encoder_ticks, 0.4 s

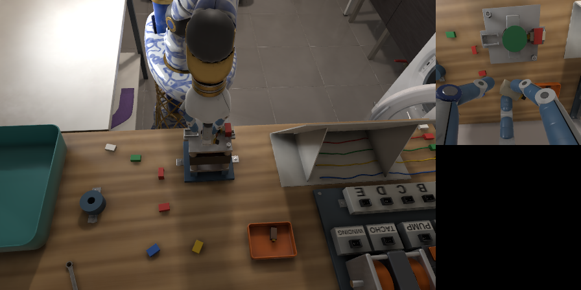R joints -31 31 -57 72 26 89 -69, 550 -31 263, 1 0 -100, 67 74 1, 24, tips 0 -31 147, 14 4 149, -13 4 149. Torso joints 447. Camera 891 -121 789, -50 17 -85, 24 97 6
1692,2404,1402,2871,2344,3056,1261,24,0,-31,147,14,4,149,-13,4,149,447

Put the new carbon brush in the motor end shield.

1641,2255,1411,3061,2217,2965,933,8,0,-31,147,1,3,144,-1,3,144,447
